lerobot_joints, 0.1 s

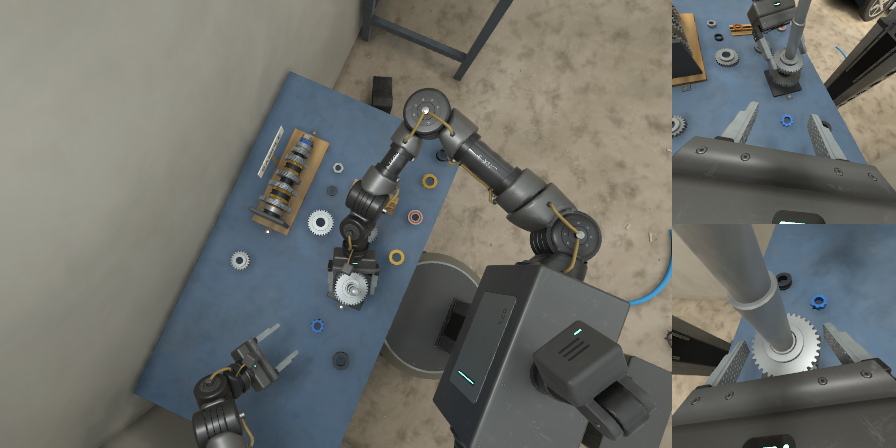R joints 85 27 -110 110 -27 13 -117, 407 15 113, -26 72 -64, 94 34 0, 104. L joints 108 38 -129 88 -34 60 -141, 512 202 208, -38 -66 -64, -87 50 0, 69. Torso joints 715. Camera 467 -16 1231, 5 -10 -99, -91 -41 0
{"right_j1.pos": 85.5, "right_j2.pos": 26.8, "right_j3.pos": -109.7, "right_j4.pos": 110.2, "right_j5.pos": -26.5, "right_j6.pos": 13.0, "right_j7.pos": -117.1, "right_grip.pos": 95, "left_j1.pos": 108.3, "left_j2.pos": 38.1, "left_j3.pos": -128.7, "left_j4.pos": 88.0, "left_j5.pos": -33.8, "left_j6.pos": 60.4, "left_j7.pos": -141.3, "left_grip.pos": 63, "t1.pos": 714.7}

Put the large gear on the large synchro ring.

{"right_j1.pos": 85.6, "right_j2.pos": 27.1, "right_j3.pos": -109.7, "right_j4.pos": 110.3, "right_j5.pos": -26.6, "right_j6.pos": 13.2, "right_j7.pos": -117.1, "right_grip.pos": 95, "left_j1.pos": 108.3, "left_j2.pos": 38.1, "left_j3.pos": -128.7, "left_j4.pos": 88.0, "left_j5.pos": -33.8, "left_j6.pos": 60.4, "left_j7.pos": -141.3, "left_grip.pos": 63, "t1.pos": 714.7}
